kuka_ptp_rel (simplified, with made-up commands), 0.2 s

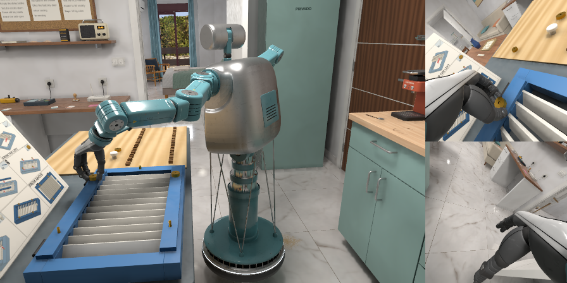R joints 27 111 -79 143 -10 -32 102, 262 -394 795, -8 0 -100, 100 0 -8, 96, tips 15 -12 123, 21 106 124, 4 106 125. L joints 110 121 -87 48 111 -76 -61, 107 802 949, 1 0 -100, -96 -27 -1, 22, tips 15 -27 125, 21 -66 126, 4 -61 125. Torso joints 247. Base. Camera -653 1304 1340, 51 -79 -33, -84 -54 -2

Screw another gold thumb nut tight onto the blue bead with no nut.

R: PTP_REL {A1 -0.10, A2 -0.05, A3 0.19, A4 0.06, A5 0.24, A6 -0.13, A7 -0.18}
L: PTP_REL {A1 -3.25, A2 5.98, A3 -1.69, A4 13.66, A5 -5.36, A6 11.42, A7 21.96}
L: GRIP(26.2)
L: SET_thumb({thumb_x 0.0, thumb_y 4.3, thumb_z 0.3})
L: SET_index({index_x 0.1, index_y -3.9, index_z 0.1})
L: SET_middle({middle_x 0.0, middle_y -3.5, middle_z 0.0})
